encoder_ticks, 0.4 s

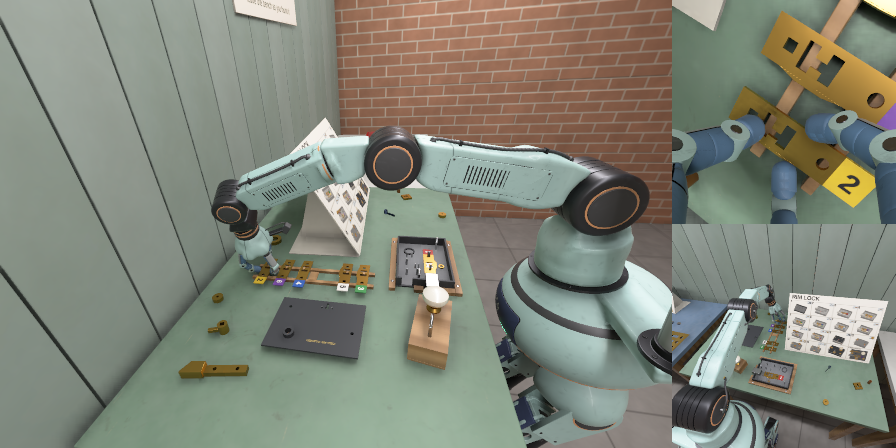R joints -6 64 39 -22 72 -77, 675 -13 25, 1 -35 -94, -1 94 -35, 32, tips 0 -23 147, 21 12 147, -21 12 147. Torso joints 274. Base. Camera 317 599 524, 21 -85 -49, -98 -21 -6
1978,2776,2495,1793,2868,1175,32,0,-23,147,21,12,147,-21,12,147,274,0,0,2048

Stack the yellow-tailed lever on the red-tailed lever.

1978,2781,2495,1792,2862,1177,11,0,-16,145,12,7,143,-12,7,143,274,0,0,2048
